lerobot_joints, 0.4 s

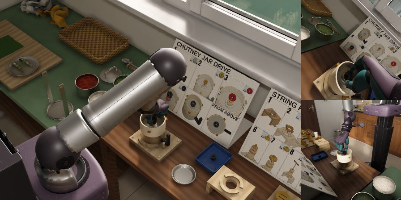R joints 12 65 33 108 27 -26 -57, 525 171 127, -1 2 -100, 91 41 0, 15, tips 14 25 124, 15 65 125, 7 45 63, -10 43 56, -22 42 51. Torso joints 821. Base. Camera -172 -655 1313, 45 55 -71, 77 -64 0
{"j1.pos": 12.0, "j2.pos": 65.1, "j3.pos": 33.1, "j4.pos": 108.0, "j5.pos": 26.7, "j6.pos": -26.3, "j7.pos": -57.4, "grip.pos": 16, "thumb_x.pos": 13.7, "thumb_y.pos": 24.9, "thumb_z.pos": 124.1, "index_x.pos": 14.9, "index_y.pos": 65.0, "index_z.pos": 125.2, "middle_x.pos": 6.8, "middle_y.pos": 44.6, "middle_z.pos": 63.0, "ring_x.pos": -10.0, "ring_y.pos": 43.0, "ring_z.pos": 55.6, "little_x.pos": -21.9, "little_y.pos": 42.0, "little_z.pos": 50.9, "t1.pos": 820.6, "forward.pos": 0.0, "left.pos": 0.0, "turn_left.pos": 0.0}

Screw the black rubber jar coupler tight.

{"j1.pos": -2.8, "j2.pos": 68.3, "j3.pos": 36.4, "j4.pos": 100.0, "j5.pos": 75.0, "j6.pos": -61.2, "j7.pos": -37.9, "grip.pos": 0, "thumb_x.pos": 17.8, "thumb_y.pos": 45.0, "thumb_z.pos": 118.2, "index_x.pos": 17.8, "index_y.pos": 45.9, "index_z.pos": 118.5, "middle_x.pos": 6.8, "middle_y.pos": 44.6, "middle_z.pos": 62.9, "ring_x.pos": -10.1, "ring_y.pos": 43.3, "ring_z.pos": 55.4, "little_x.pos": -21.6, "little_y.pos": 42.0, "little_z.pos": 51.1, "t1.pos": 820.5, "forward.pos": -0.2, "left.pos": 0.0, "turn_left.pos": 0.0}
